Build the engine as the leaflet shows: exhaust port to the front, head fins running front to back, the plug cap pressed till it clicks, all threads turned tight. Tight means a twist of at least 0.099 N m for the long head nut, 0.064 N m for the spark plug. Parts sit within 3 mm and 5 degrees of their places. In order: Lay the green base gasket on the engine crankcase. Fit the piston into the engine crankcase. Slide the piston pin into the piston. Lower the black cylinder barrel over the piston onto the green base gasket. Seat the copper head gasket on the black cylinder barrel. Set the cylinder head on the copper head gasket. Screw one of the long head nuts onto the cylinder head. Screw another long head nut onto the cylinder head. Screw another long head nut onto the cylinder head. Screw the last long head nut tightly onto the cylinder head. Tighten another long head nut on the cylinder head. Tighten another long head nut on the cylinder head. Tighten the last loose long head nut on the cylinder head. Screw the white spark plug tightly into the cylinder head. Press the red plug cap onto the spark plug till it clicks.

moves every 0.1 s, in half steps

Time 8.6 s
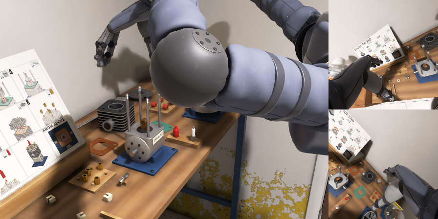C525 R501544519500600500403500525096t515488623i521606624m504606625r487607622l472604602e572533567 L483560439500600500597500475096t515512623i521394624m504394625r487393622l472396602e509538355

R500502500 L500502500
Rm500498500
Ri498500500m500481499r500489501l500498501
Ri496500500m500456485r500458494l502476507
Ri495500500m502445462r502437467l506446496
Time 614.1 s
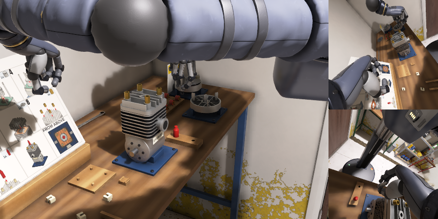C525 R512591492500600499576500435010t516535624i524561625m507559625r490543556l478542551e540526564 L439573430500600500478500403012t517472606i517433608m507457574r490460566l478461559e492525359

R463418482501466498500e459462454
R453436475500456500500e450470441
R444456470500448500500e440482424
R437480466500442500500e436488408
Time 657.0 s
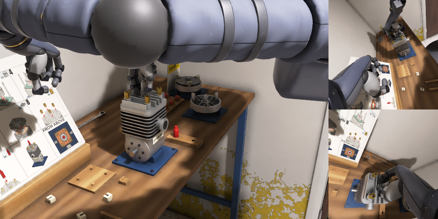C525 R486593478501600500426501567023t515528624i524566626m507566625r490541564l479539558e520515534 L440573430500600500478500403012t517472606i517433608m507457574r490460566l478461559e492526359

R501502502500390500500
R500502500500390500500e557484588
R500502500498390499500e561486581
R499502502498394501500
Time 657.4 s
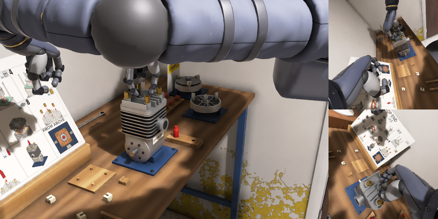C525 R486593479501600501400501491023t515528624i524566626m507566625r490541566l479539560e532512552 L440573430500600500478500403012t517472606i517433608m507457574r490460566l478461559e492526359

R499502502498404499500e544478543
R499502502498416499500e528448505
R496500501498434501500
R494500498499450502500e506464487
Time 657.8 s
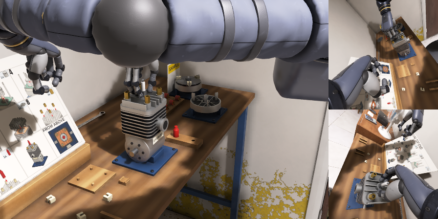C525 R486593479501600500425501434023t515528624i524566626m507566625r490541566l479539560e538505555 L440573430500600500478500403012t517472606i517433608m507457574r490460566l478461559e492526359

R496502499500456500500e502506507
R498502501500456500500e504550530
R499504502500452500500e506584541
R501504502500440500500e503606536
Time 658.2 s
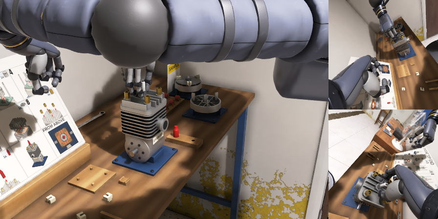C525 R485593479500600501451501413023t515528624i524566626m507566625r490541566l479539560e538514560 L440573430500600500478500403012t517472606i517433608m507457574r490460566l478461559e492526358

R502502501498430499500e493612517
R501502498498424499500e484604498
R498502499500410500500
R498502499500406500500
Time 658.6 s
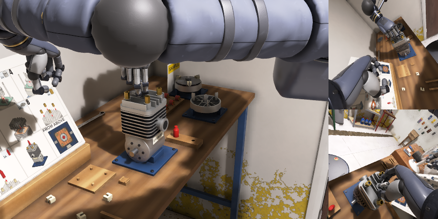C525 R486593479501600500506500400023t515528624i524566626m507566625r490541566l479539560e534535559 L440573430500600500478500403012t517472606i517433608m507457574r490460566l478461559e492526359

R501500498499438502500
hold
R502502501
R501502502500500500500
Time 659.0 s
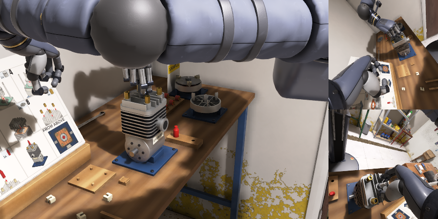C525 R485592479500600500533500405023t515528624i524566626m507566625r490541566l479539560e531538555 L439573430500600500478500403012t517472606i517433608m507457574r490460566l478461559e492526359

hold
hold
hold
Ri500498500m500499500
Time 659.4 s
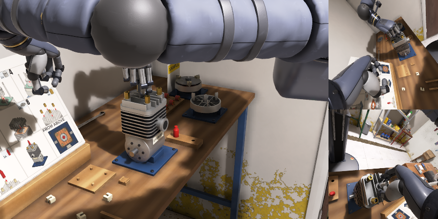C525 R485593479500600500533500405023t515528624i524566626m507566625r490541566l479539560e531538555 L439573430500600500478500403012t517472606i517433608m507457574r490460566l478461559e492526359

Rt500504500i500494500m500495500
hold
Rt500504500i500494500m500494500
Rt500504500i500494500m500494500
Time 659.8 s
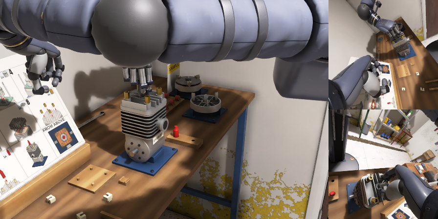C525 R485592479500600500533500405014t515532624i524560626m507561626r490541566l479539560e531538555 L440573430500600500478500403012t517472606i517433608m507457574r490460566l478461559e492526359

Rt500504500m500494500
Rt500499500i499499499m500494500
Rt500503499i499496498m500499499
Rt501510497i498493497m499497497r500500499l500501499
Rt502516495i498490497m499494496r500500497l501500497
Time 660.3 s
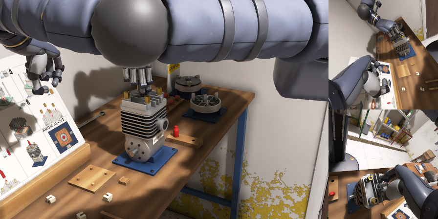C525 R485593479500600500533500405009t514533624i524558626m506556625r490541565l478539559e530538555 L440573430500600500478500403012t517472606i517433608m507457574r490460566l478461559e492526359

Rt502513496m499495497l501501497
R500502500502528501500m500495498r500500497
R500504500502574501500r500500497l501500497
R501502502500592500500t502513496l500500498e545460549 Le500498500
